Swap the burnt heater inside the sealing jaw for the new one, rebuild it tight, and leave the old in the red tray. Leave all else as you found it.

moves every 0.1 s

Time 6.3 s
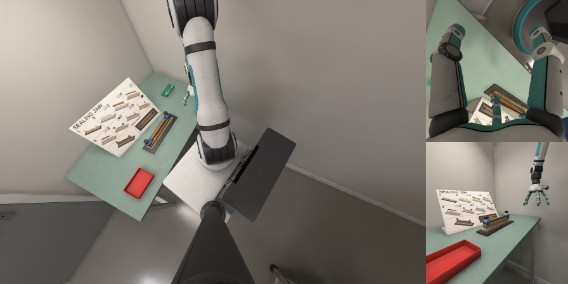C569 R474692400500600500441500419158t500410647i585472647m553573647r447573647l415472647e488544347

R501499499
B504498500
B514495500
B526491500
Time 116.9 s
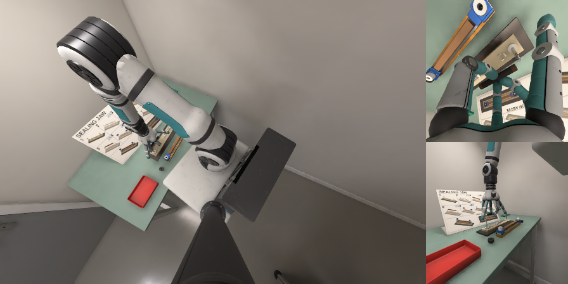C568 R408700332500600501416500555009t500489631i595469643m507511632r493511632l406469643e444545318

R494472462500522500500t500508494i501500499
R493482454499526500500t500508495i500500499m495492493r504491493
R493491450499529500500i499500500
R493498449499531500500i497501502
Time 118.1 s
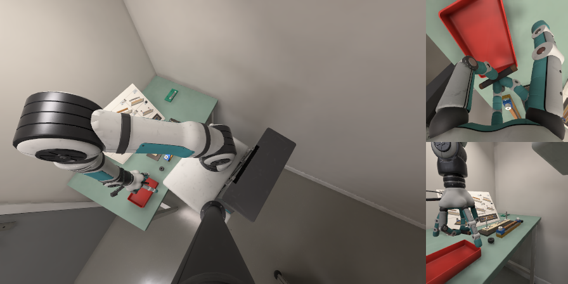C568 R399714270500600501524499597009t500489631i589471645m507511632r493511632l406470644e439557280

R497519473499516500500
R498515484499510501500
R500510492499505501500
hold
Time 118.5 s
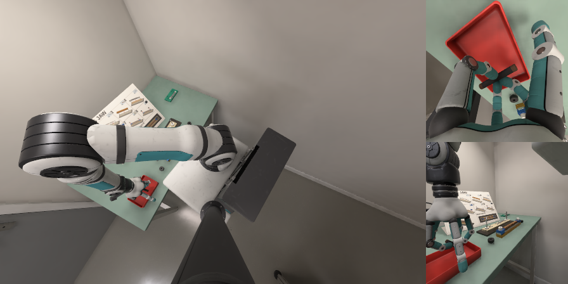C568 R398720263500600500536500593009t500489631i589471645m507511632r493511632l406470644e435563274

R501500500500501500500
R501499500
hold
hold
Rt500507496i508498495r504491493l495498496
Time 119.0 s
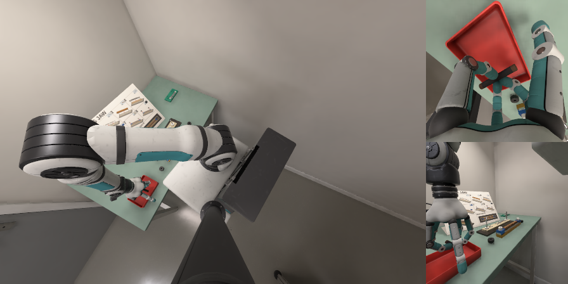C568 R398721263500600500537500593009t500489631i589471645m507511632r493511632l406470644e435563274

Ri510497494l494498496
Ri510497494l493498495
Ri510497493l492497494
Ri509497493l493498494
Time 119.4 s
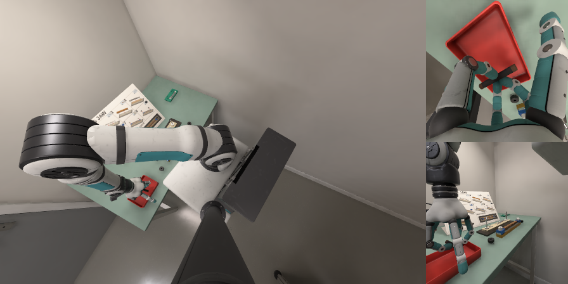C568 R398721263500600500537500593009t500489631i600468639m507511632r493511632l399467639e435563274

Ri508497493l492497493
Ri509497492l492497493
Rl493498494
hold
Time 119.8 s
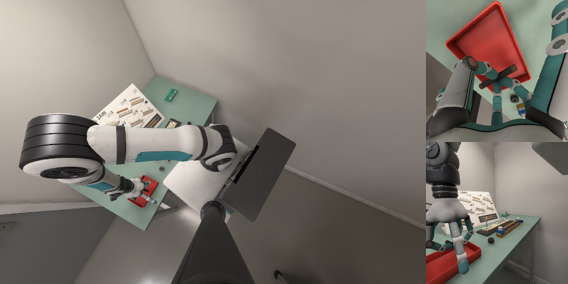C568 R398720263500600500537500593009t500489631i610464630m507511632r493511632l390464631e435563274

hold
R499505500
R498513499
R498520499
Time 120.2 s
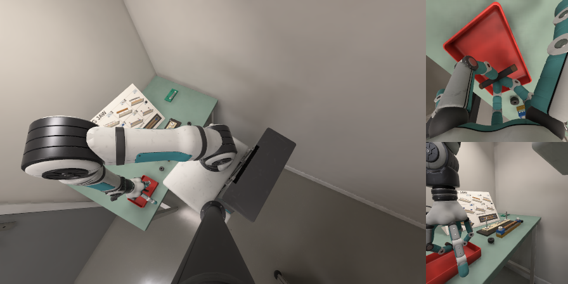C568 R395717265500600500537500593009t500489631i611464630m507511632r493511632l389464629e431559275

R500523499
R501520500
R502512500
R502505501
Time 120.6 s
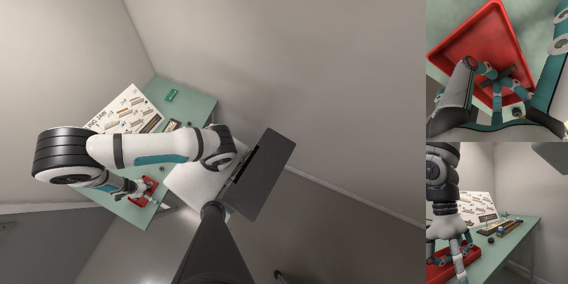C568 R397732263501600500537500593009t500489631i611464630m507511632r493511632l389464629e430573272

hold
hold
hold
Rt500505497m497494495r503493495
Rt500502499i501500500m499498498r501498498
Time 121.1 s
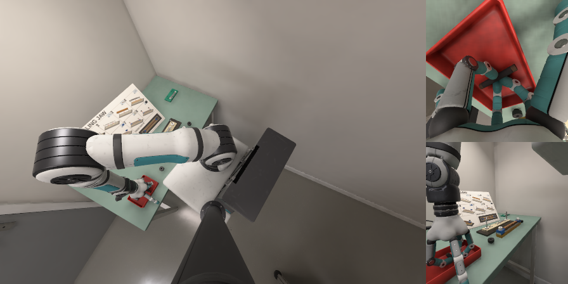C568 R397732263500600500537500593009t500489631i611464630m507511632r493511632l389464629e429573272

Rt500499500i500500499m500501500r500501500
R501499500i499500500
Rt500499500m501501500r499501500
hold
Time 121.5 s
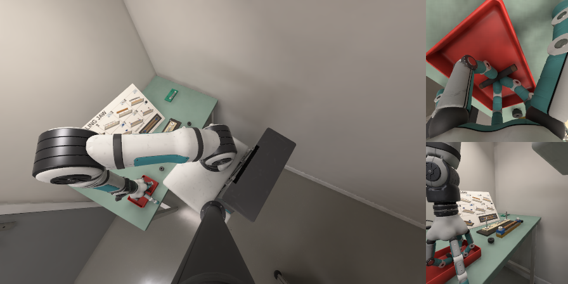C568 R397732263500600500537500593012t500487632i609465631m508512632r492512632l389464629e429573272

Rt500497500m502502500r498502500
Rt500495500m503503500r497503500
hold
Ri502499499
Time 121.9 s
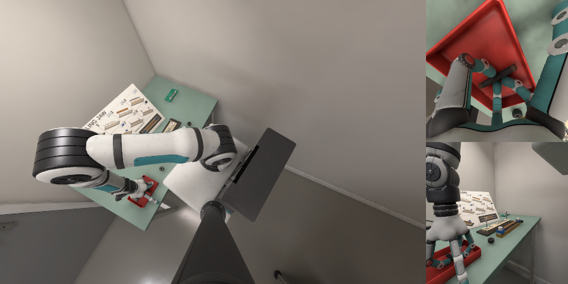C568 R397732263500600500537500593020t500483632i609465631m510515632r490515632l389464629e429573272

Ri503499498l499500500
Rt500499501r500500501
Ri502500499l500500501
Rm501500501l500500501
Ri501500500
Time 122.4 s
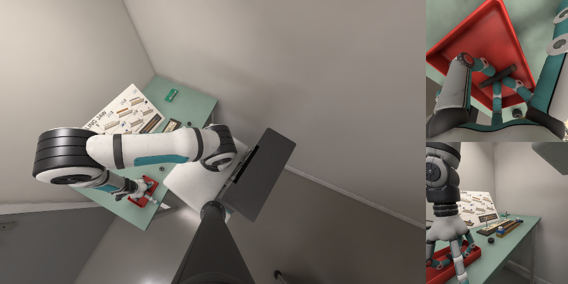C568 R397732263500600500537500593022t500481633i613463629m511515632r489515633l387463629e429573272

R501498500t500499500m501501501r499501500
R501492500l499500499
R501484500
R501475501l498499498
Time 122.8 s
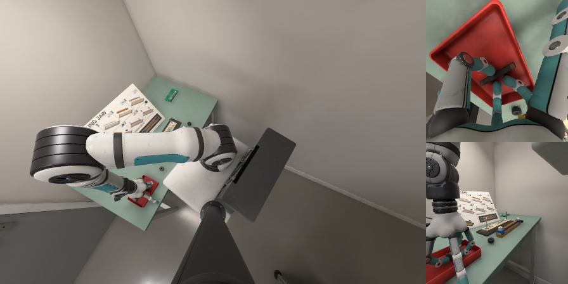C568 R397729263500600500537500593024t500480633i613463629m512516633r489516633l388464631e431570272

R502470503500499500500
R503470511500497500500
R505473522500495500500
R506476535500492500500
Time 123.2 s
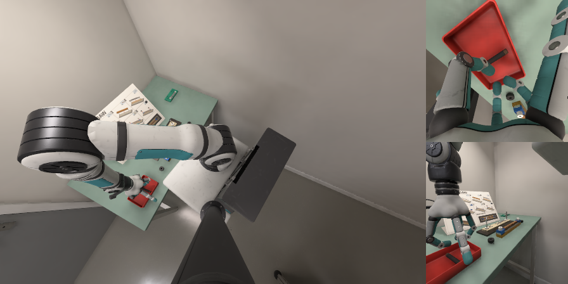C568 R398717268500600500533500594024t500480633i613463629m512516633r488516633l387463629e437560277

R507479545500490500500
R508483551500489500500
R508486553500488500500
R509489554501487500500
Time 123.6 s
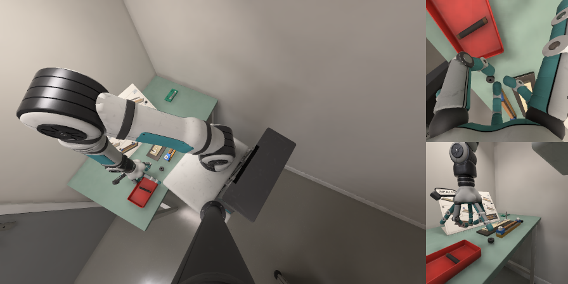C568 R398703290500600499518501598024t500480633i613463629m512516633r488516633l387463629e438546292

R509490554501487500500
R509492554501487500500
R509493554501488499500
R509494554501488499500
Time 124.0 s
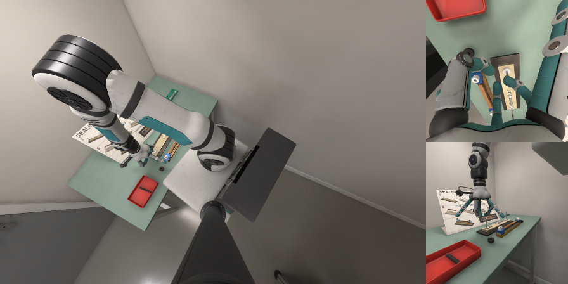C568 R402700313500600500499500600024t500480633i613463629m512516633r488516633l387463629e442544306

R509495554501487500500
R509496554500487500500
R509496555500487500500
R509497555501488500500
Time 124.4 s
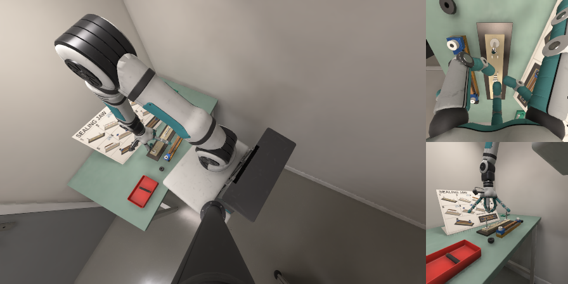C568 R405698336500600499480501598024t500480633i613463629m512516633r488516633l387463629e446544319

R509498554501488500500
R509499554501487500500
R509499555501487500500
R509500555501487500500
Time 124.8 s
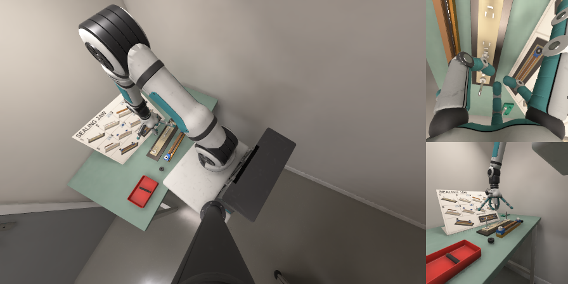C568 R409698359500600499462501593024t500480633i613463629m512516633r488516633l387463629e450546331

R508500555501488500500
R509501554500488500500
R509501554501488500500
R509502554501487500500
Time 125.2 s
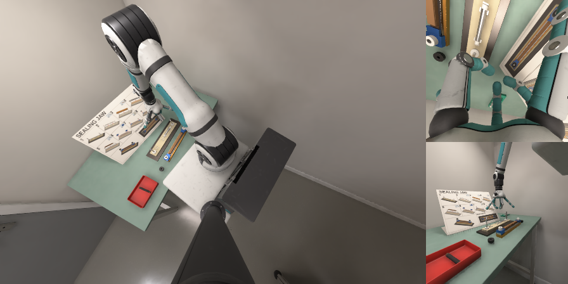C568 R412699382500600500446500584024t500480633i613463629m512516633r488516633l387463629e453552342

R509503554501487500500
R509504554500488500500
R509505554500488500500
R508506554501488500500
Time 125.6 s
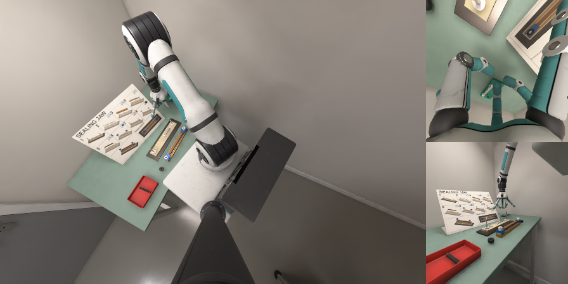C568 R416701405500600499431501572024t500480633i613463629m512516633r488516633l387463629e456561353

R508507553501488500500
R508509552501488500500
R508511551501488500500
R508514545501489500500
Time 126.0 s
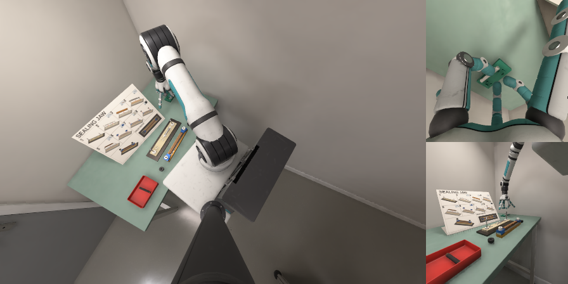C568 R419705428501600499419501559024t500480633i613463629m512516633r488516633l387463629e459574363

R507516537501491501500
R504515524501494501500
R502512512
R501507503501499500500
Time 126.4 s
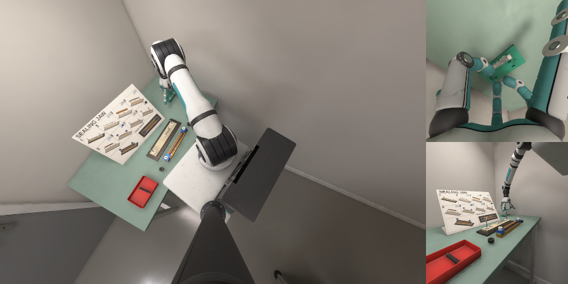C569 R421711439500600500414500551024t500480633i613463629m512516633r488516633l387463629e460587368

R501502500
hold
hold
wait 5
R500499498
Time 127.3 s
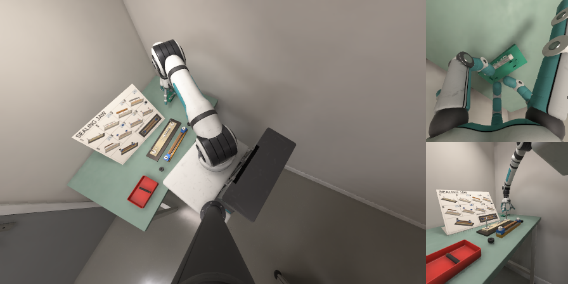C568 R421712440500600500414500550024t500480633i613463629m512516633r488516633l387463629e460587369

hold
hold
hold
R500505499t500497500m502502500r498502500
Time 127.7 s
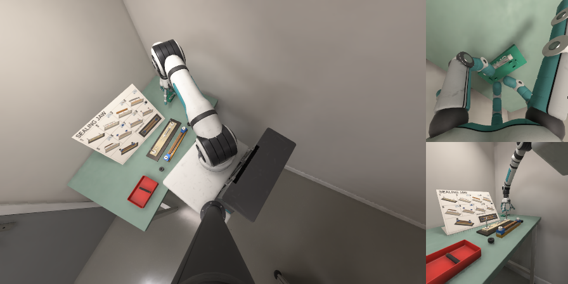C568 R421712439500600500414500550024t500480633i613463629m512516633r488516633l387463629e460587368

R498513499
R498520499
R500522500
R501518500
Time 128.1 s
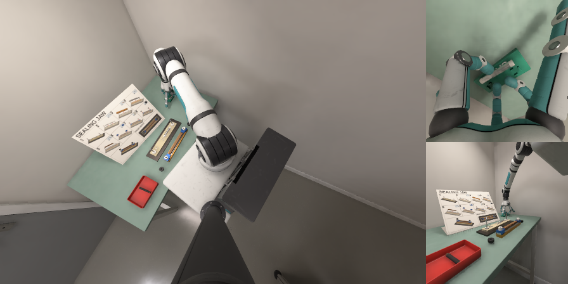C568 R420721439500600500414500550029t500477633i613463629m514518633r487518633l387463629e459594369

R501511499
R500505499
hold
hold
R501499499
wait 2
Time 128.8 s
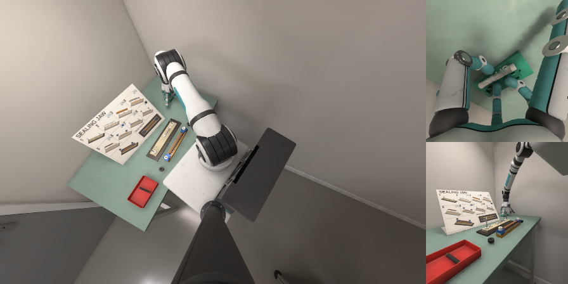C568 R420723439500600500414500550029t500477633i613463629m514518633r487518633l387463629e459596370

hold
Rt500504500m497497500r502497500
Rt500507500m495494500r504494500
Rt500508500m497496500r506492500
Rt500505500m497495500r503496500
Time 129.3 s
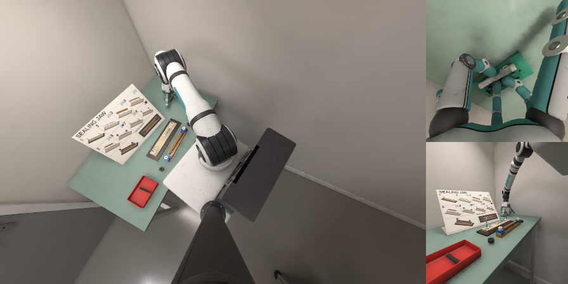C568 R420723439500600500414500550016t500485633i613463629m510514633r491513633l387463629e459596370

Rt500505500m497496500r503496500
Rt500504497i498500501m496495497r503496497l501500501
Rt500509492i495501504m494492492r506492492l504501504
Rt500513488i494502505m493490489r508489489l507502506
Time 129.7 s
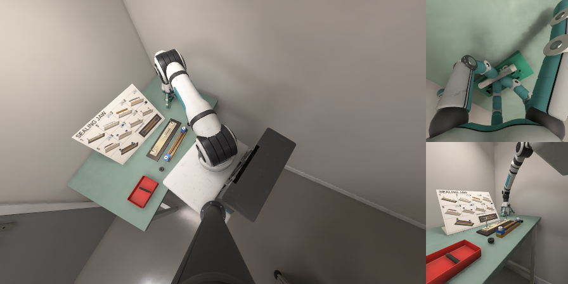C568 R420723439500600500414500550009t500488631i610464631m507510632r493510632l389464631e459596370

Rt500510491i494502505m495492492r505492492l507503506
Rt500510493i494502505m494491493r506491492l506502505
R501496499t500511493i494502505r506490492l506502505
R501491499t500511492i494502504m494490492l506502505
